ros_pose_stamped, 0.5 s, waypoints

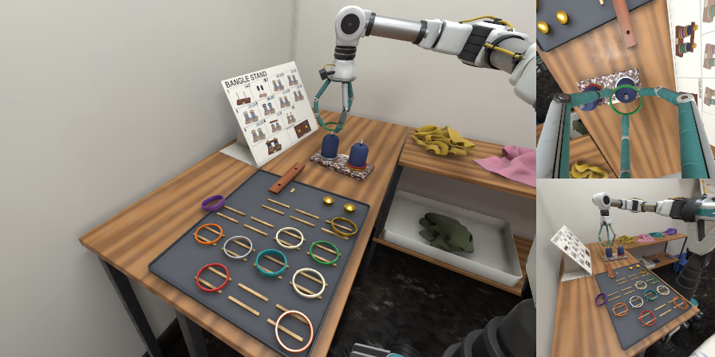R 511 -427 140, 0 0 -100, 63 -78 0, 60, tips 0 -35 199, 32 18 199, -32 18 199. Camera 270 389 485, 42 -71 -56, -85 -52 1
pose: {position: {x: 0.5109, y: -0.4270, z: 0.1396}, orientation: {x: -0.943, y: -0.333, z: 0.000, w: 0.000}}
gripper: {position: 0.0597}
thumb: {thumb_x: 0.0000, thumb_y: -0.0353, thumb_z: 0.1990}
index: {index_x: 0.0317, index_y: 0.0184, index_z: 0.1990}
middle: {middle_x: -0.0321, middle_y: 0.0181, middle_z: 0.1989}

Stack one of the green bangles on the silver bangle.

pose: {position: {x: 0.5113, y: -0.4280, z: 0.0672}, orientation: {x: -0.941, y: -0.338, z: -0.001, w: 0.001}}
gripper: {position: 0.0447}
thumb: {thumb_x: 0.0000, thumb_y: -0.0270, thumb_z: 0.1977}
index: {index_x: 0.0180, index_y: 0.0119, index_z: 0.1961}
middle: {middle_x: -0.0186, middle_y: 0.0113, middle_z: 0.1960}
